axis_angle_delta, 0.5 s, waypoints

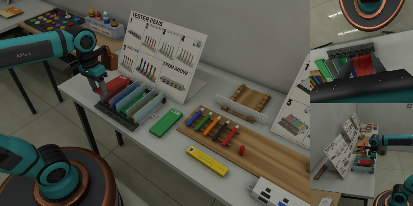R 353 2 107, 4 -11 -99, -29 95 -12, 53. Base. Camera 155 -769 734, 37 63 -68, 84 -54 -5

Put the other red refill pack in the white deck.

position: 0.0 -0.1 -1.3; rotation: -0.38 -0.81 0.46 0.2; gripper: 4.4
base: 0.0 0.0 0.0
